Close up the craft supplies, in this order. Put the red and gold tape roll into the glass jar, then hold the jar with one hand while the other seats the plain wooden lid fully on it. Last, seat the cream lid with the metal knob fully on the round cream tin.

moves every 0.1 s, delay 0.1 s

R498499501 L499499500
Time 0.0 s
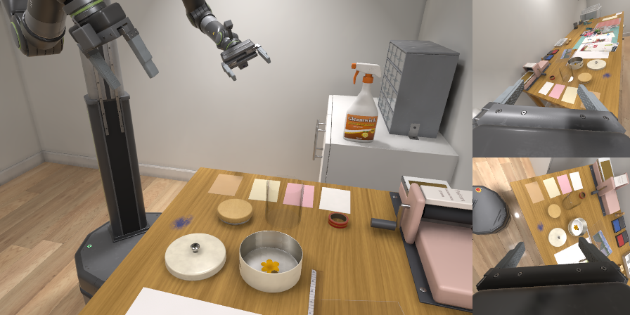C525 R449533411542590512580470448110e382514454 L510545509537529412411540476110e459508621

R501497501501501500500 L503502496501500500500
R505495503503503500500 L509506489502500501500
R511492505505506499500 L517510479503500502500
R517488507508509499500 L525515470504500503500
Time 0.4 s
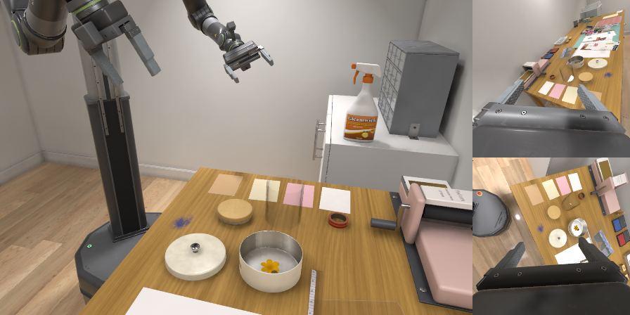C525 R451532411542590513578471445110e383514454 L514547505536531412411539477110e461510618

R520486507509510499500 L527515469505500503500
R521485508509510498500 L524511472505500503500
R520484509510510497500 L522507474505500503500
R520483509510511497500 L524505471505500503500
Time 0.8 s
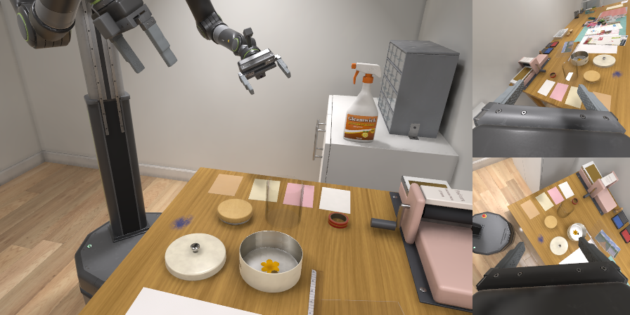C525 R460526414546587519568478430110e388510452 L525553492535539415409536480110e471518604

R521483509509511497500 L523504471504499503500
R522483508509510496500 L521502474504499503500
R522483508509510495500 L520499474504499503500
R522483509509510494500 L523496470504498503500
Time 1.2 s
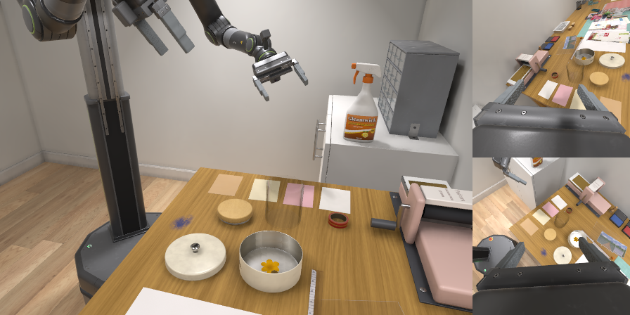C525 R471519418554581523555486418110e392506452 L536555479533546418407533481110e480522590

R523483508508510494500 L522494469504498504500
R523483507508510494500 L519493472504498504500
R523482508507510493500 L518491474504498504500
R523481509507510492500 L518489473504498504500
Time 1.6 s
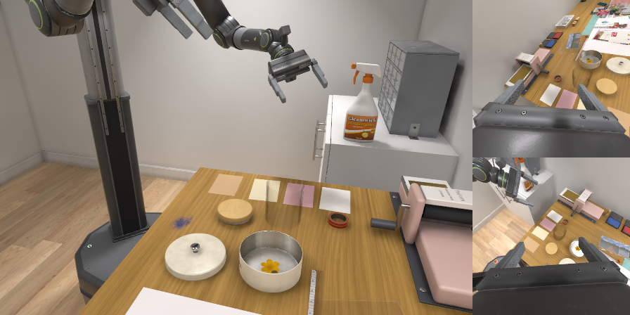C525 R482512421564573523540493409110e396503453 L546553466532553422406528481110e489523574

R523481508507510492500 L518485471504498504500
R523482507506509492500 L517483471504498504500
R518485506504508493500 L515482473503498504500
R512490504503506495500 L513482475503498504476
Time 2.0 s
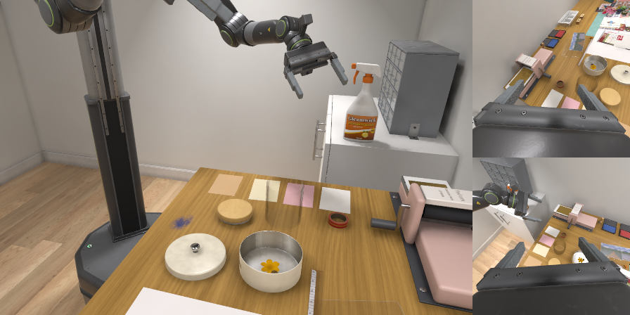C525 R493504424575563520526499404110e400502456 L554547453531560426405523479110e497519558

R506494503502503497500 L512479475504498505500
R501496502501501498500 L512474473504498506460
L510473474504497505460
L508475478503497504460
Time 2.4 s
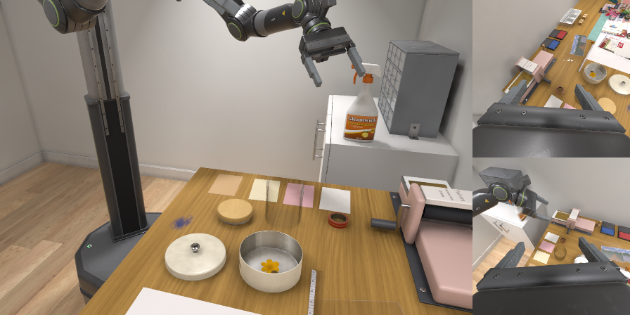C525 R496502425579559518522500402110e401501458 L561538441528566430404517478091e503513542

L506473480503498504460
L505468479503498505466
L504466480503498506500
L502468482504498506500
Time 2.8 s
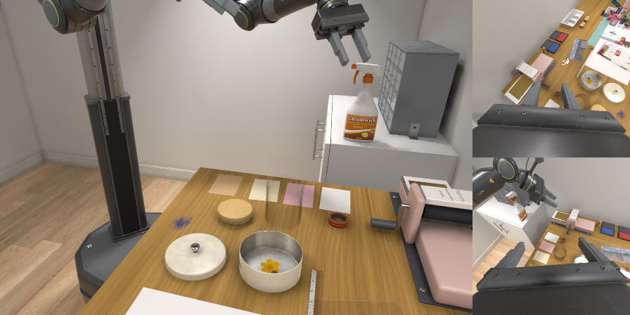C525 R496502425579559518522500402110e401502458 L564526431525571434404510475036e508503528

L500464482504498505500
L498458481504498506500
L497461484503498506500
L496470489502499504500
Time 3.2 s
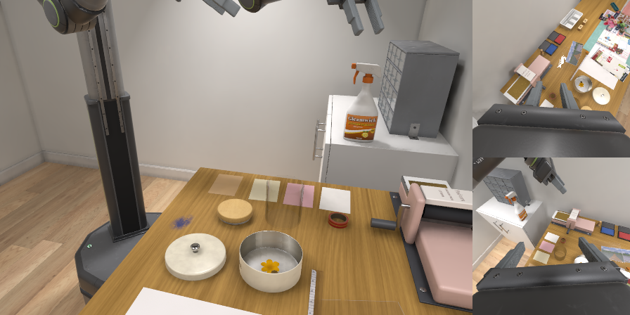C525 R496502425579559518522500402110e401502458 L565509423520577439404503473036e511490515

L497483495502499503500
L498492499
hold
hold
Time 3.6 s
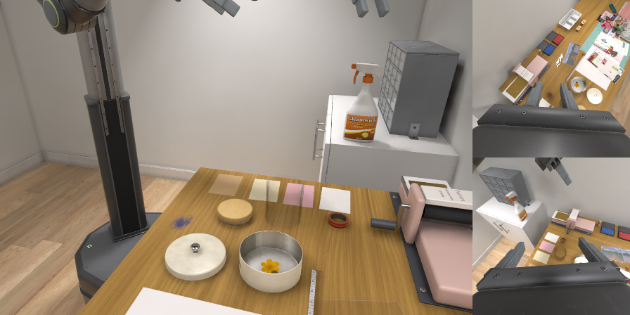C525 R496502425579559518522500402110e401502458 L564504420517579441404500471036e512482509

hold
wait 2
R496499501 L496498502
hold
R497499501 L497498502
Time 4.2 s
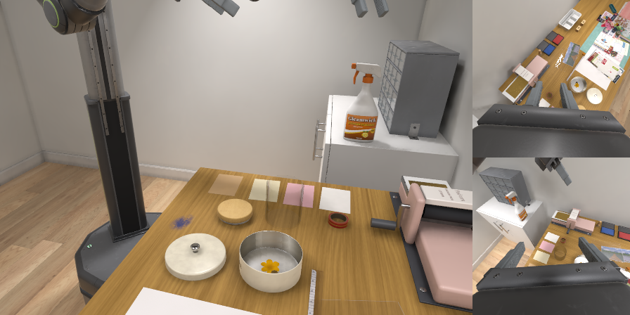C525 R495502425579559518522500402110e401502458 L564504420517579441404500471036e512483509

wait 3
L498499500
R498502501e501501497 L497502501e499500496
R498506501e501505497 L497505501e499505496
R498509501e501508497 L498509501e499507496
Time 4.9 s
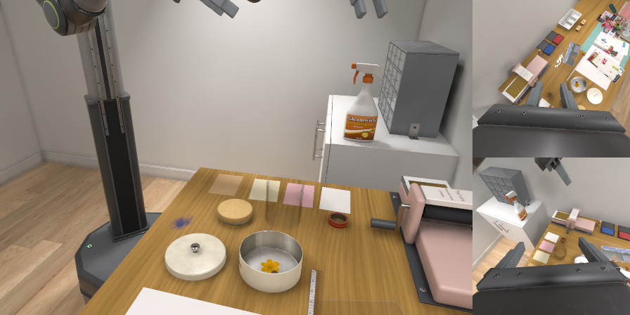C525 R495503425579559518522500402110e401502458 L564505421517579441404500471036e512483509

R498512501e501510497 L498511501e499509496
R498515501e500513497 L498514501e499513496
R498518501e501516497 L498518501e499516496
R498521501e500518497 L498520501e499518496
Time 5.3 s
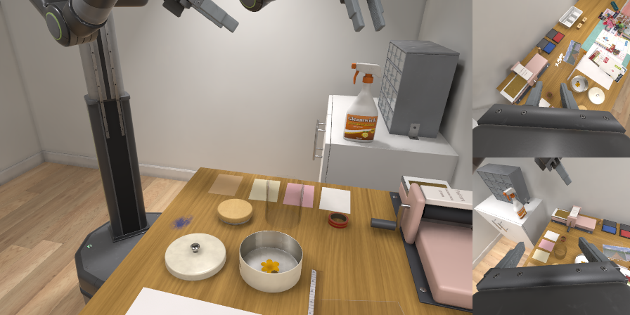C525 R495510425579559518522500402110e401508458 L564511421517579441404500471036e512489509

R498523501e500519498 L498523501e499519497
R498524501e500519498 L498524501e498519497
R498521501e500518497 L498521501e499518496
R498520501e501518497 L498519501e499518496
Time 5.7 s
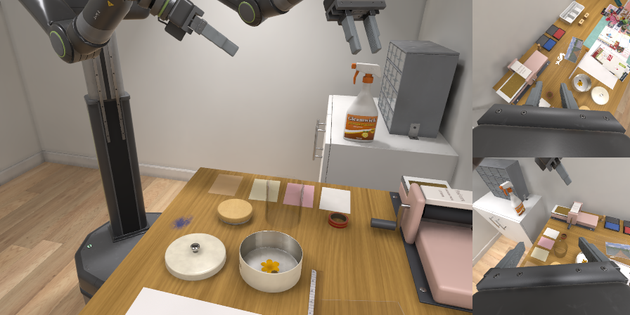C525 R495521425579559518522500402110e401518459 L564522420517579441404500471036e512499509

R498520501e501518497 L498520501e499518496
R498520501e500518497 L498520501e499518496
R498520501e500518497 L497520501e499518496
R498518501e501517496 L497518501e499517496
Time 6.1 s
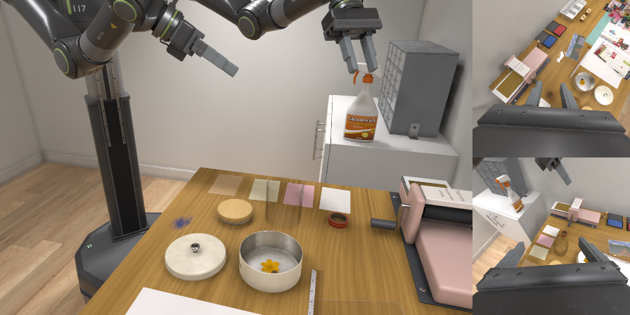C525 R495530425579559518522500402110e401528459 L564531420517579441404500471036e512508509

R498519500e501517496 L498518501e499517496
R498518500e501517496 L498517501e500517496
R498519501e501518497 L498519501e499518497
R498521501e501518497 L498520501e499518497
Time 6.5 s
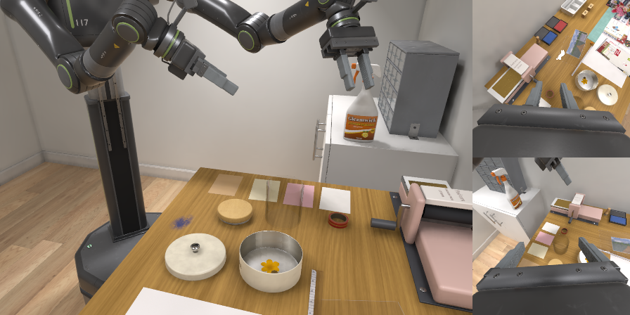C525 R495539425579559518522500402110e401537459 L564540420517579441404500471036e512518509

R498521501e500518497 L498520501e499518497
R499519501e501517497 L498518501e499517496
R499517501e501517496 L498518501e500517496
R498519501e501518497 L498519501e499518497
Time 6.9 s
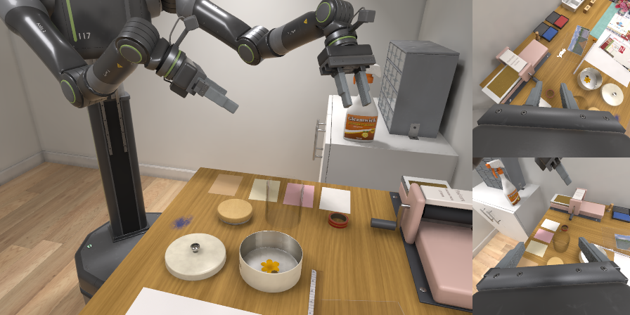C525 R495548425579559518522500402110e401546459 L564549420517579441404500471036e512527509

R498520500e500518497 L499519501e499517497
R498519500e500517497 L499518501e499517497
R498518501e501517497 L498518501e499517497
R498518501e501517497 L498518501e499517496
